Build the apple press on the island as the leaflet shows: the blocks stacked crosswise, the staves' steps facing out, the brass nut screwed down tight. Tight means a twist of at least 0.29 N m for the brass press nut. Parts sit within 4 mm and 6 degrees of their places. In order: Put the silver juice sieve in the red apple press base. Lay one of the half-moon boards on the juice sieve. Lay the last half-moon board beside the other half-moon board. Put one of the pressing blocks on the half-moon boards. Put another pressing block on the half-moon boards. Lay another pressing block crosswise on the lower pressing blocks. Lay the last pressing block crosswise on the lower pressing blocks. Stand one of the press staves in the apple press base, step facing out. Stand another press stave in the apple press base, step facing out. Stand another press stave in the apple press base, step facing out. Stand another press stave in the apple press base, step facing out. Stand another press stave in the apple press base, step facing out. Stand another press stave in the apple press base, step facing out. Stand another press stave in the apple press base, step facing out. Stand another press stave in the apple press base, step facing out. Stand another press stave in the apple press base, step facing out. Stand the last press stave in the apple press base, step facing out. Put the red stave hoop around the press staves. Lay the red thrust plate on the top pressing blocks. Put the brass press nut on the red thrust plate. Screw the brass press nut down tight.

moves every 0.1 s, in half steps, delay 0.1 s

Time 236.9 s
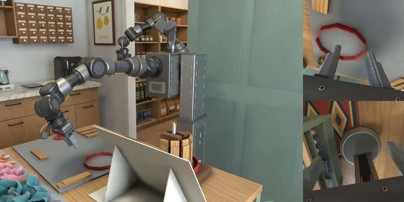C513 R449556736500600500557501582110e509463749 L415614514530590531425503566043e430534552

L456552431480504533500
L461540430479510529500
L473526426478512521500
L489516425476514515500
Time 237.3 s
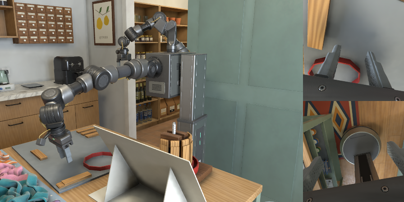C513 R449556736500600500557501582110e510463748 L409623502508598518427494568043e433549549

L503504424476512513500
L514498428480510510500
L521496434485506507500e508526500
L523498444489502504500e509502494
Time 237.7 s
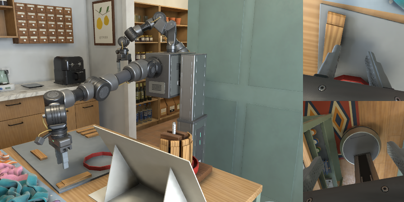C513 R449556736500600500557500582110e510463749 L411623492502600505432498573043e434558551

L518498458492500502500e507490493
L510502469496500501500e501488496
L500502478
hold
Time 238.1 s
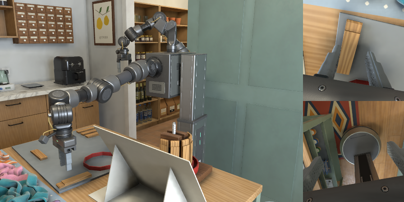C513 R449556736500600500557500582110e510463749 L416622486500600499433500574043e436559549

L493506485
hold
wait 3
L494506483
L496508480
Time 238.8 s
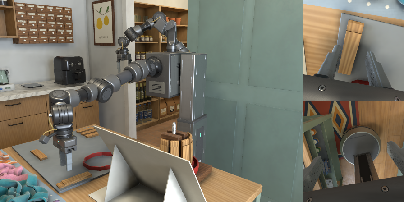C513 R449556736500600500557500582110e509463749 L416622485500600499433501574043e437559549

hold
hold
hold
L493510483
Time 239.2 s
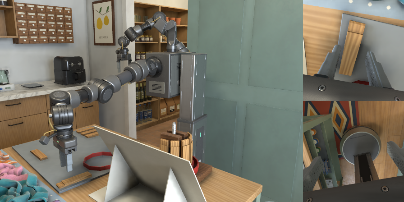C513 R449556736500600500557500582110e509463749 L416622485500600499433501574043e437559549

L493516483
L493528483e498498500
L490536482e502496498
L490544482e504498497
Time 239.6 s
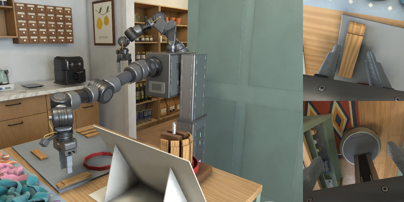C513 R449556736500600500557500582110e509463749 L416625484500600499433500574043e438560548

L490548482500500500500e504506499
L490550480e504506499
L488548480e507504496
L488538480e504498497
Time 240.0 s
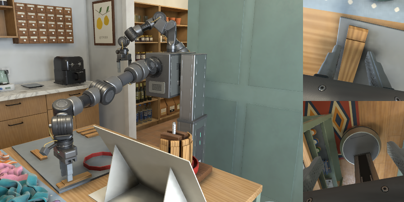C513 R449556736500600500557500582110e510463749 L416634484500600500433500574043e440561547

L488528482
L488520482
L488516482
hold
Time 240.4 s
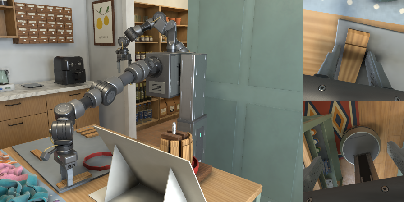C513 R449556736500600500557500582110e509463749 L416638484500600499433500574043e441562547

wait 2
L490508482500500500460
L490508482500500500460
L490508482500500500460
L488508482500500500490
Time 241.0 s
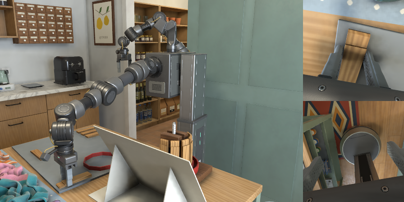C513 R449556736500600500557500582110e509463748 L416638484500600499433500574033e441562547

L488508482500500500490
L488508482500500500490
hold
hold
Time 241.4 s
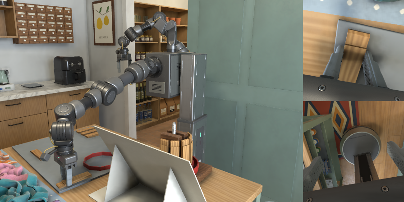C513 R449556736500600500557500582110e509463748 L416638484500600499433500574033e441562547

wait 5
L488508480
hold
hold
hold
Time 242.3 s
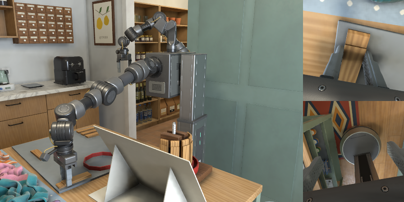C513 R449556736500600500557500582110e509463748 L416638484500600499433500574033e441562547

L490504482
L490500482
L489492484
L491484484
L491478484
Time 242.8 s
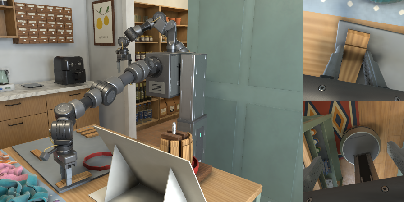C513 R449556736500600500557500582110e509463748 L416637483500600499432500574033e441561547

L491476484
L491476484
L491480485
L491486485
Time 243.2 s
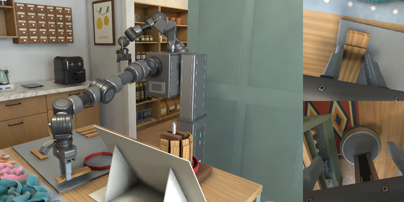C513 R449556736500600500557500582110e509463748 L416631483499600499433500574033e440559547

L491494484
L493500483
L493504483
hold
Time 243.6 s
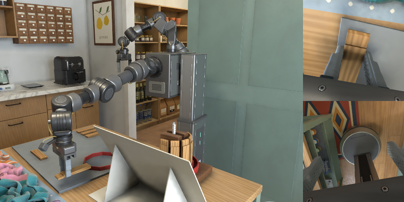C513 R449556736500600500557500582110e509463748 L416628484500600499432500574033e439558547

hold
R498498498 L491502484
R498490498e514484520 L491494484e495482503
R498478498e515470522 L491480484e495468503
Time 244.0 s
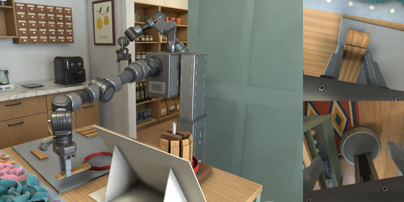C513 R449556736500600500557500582110e510463748 L416628483500600499433500574033e439558547

R498464498e513456522 L491468484e495456503
R498454498e515448522 L491458485e493450504
R498444498e518444519 L491448484e493444504
R498446498e520444518 L493448483e493444504
